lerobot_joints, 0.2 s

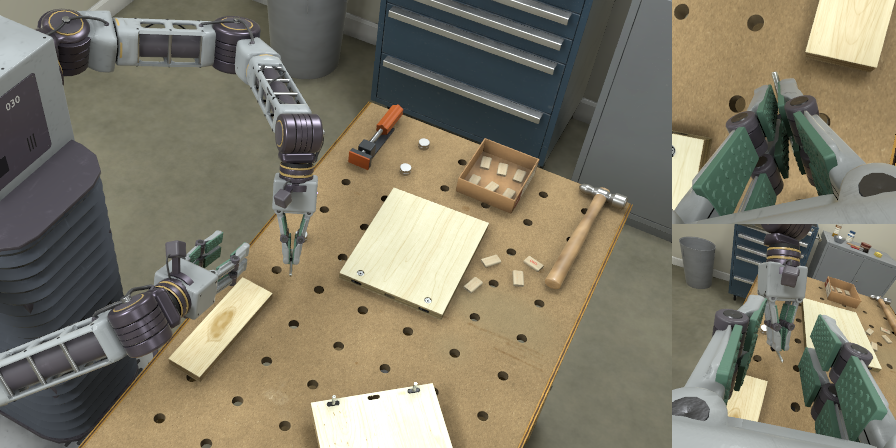R joints 61 35 -40 87 -61 70 -51, 631 -37 233, 0 96 -28, 100 0 0, 40. L joints 75 48 -67 95 91 -74 161, 650 148 68, 22 -44 -87, -89 -46 1, 5. Torso joints 272. Camera 1207 -827 1373, -29 61 -74, 88 48 5
{"right_j1.pos": 61.1, "right_j2.pos": 34.6, "right_j3.pos": -39.6, "right_j4.pos": 87.5, "right_j5.pos": -61.2, "right_j6.pos": 69.8, "right_j7.pos": -50.8, "right_grip.pos": 36, "left_j1.pos": 74.9, "left_j2.pos": 48.2, "left_j3.pos": -67.0, "left_j4.pos": 95.2, "left_j5.pos": 90.8, "left_j6.pos": -74.3, "left_j7.pos": 161.0, "left_grip.pos": 4, "t1.pos": 272.0}

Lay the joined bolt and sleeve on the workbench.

{"right_j1.pos": 61.1, "right_j2.pos": 34.6, "right_j3.pos": -39.7, "right_j4.pos": 87.5, "right_j5.pos": -61.2, "right_j6.pos": 69.7, "right_j7.pos": -50.7, "right_grip.pos": 36, "left_j1.pos": 74.1, "left_j2.pos": 47.9, "left_j3.pos": -68.7, "left_j4.pos": 95.5, "left_j5.pos": 87.2, "left_j6.pos": -74.0, "left_j7.pos": 164.1, "left_grip.pos": 0, "t1.pos": 272.0}
